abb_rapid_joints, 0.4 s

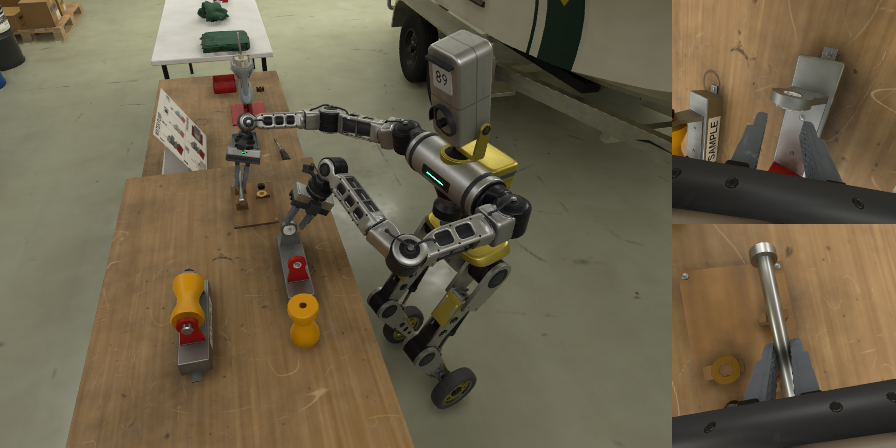R joints 77 65 -67 57 -75 79 -89, 544 -476 82, 36 37 -86, 93 -26 27, 15. L joints 83 -2 -67 83 -125 94 -31, 495 -119 155, 46 -23 -86, -83 23 -50, 36. Torso joints 353. Base. Camera 844 754 961, -36 -66 -65, -88 48 1
T_ROB_R: MoveAbsJ [77.2,65.0,-67.1,56.7,-74.7,78.9,-89.1], vmax, fine, tool0;
T_ROB_R: g_MoveTo 15.3;
T_ROB_L: MoveAbsJ [83.0,-2.4,-66.8,83.4,-125.3,93.5,-30.5], vmax, fine, tool0;
T_ROB_L: g_MoveTo 35.9;
Set_torso [353.2];
Set_base [0.0,0.0,0.0];

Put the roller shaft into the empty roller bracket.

T_ROB_R: MoveAbsJ [83.2,61.9,-67.0,69.3,-77.7,84.6,-69.9], vmax, fine, tool0;
T_ROB_R: g_MoveTo 0.0;
T_ROB_L: MoveAbsJ [81.5,4.1,-56.1,82.6,-114.8,86.2,-42.3], vmax, fine, tool0;
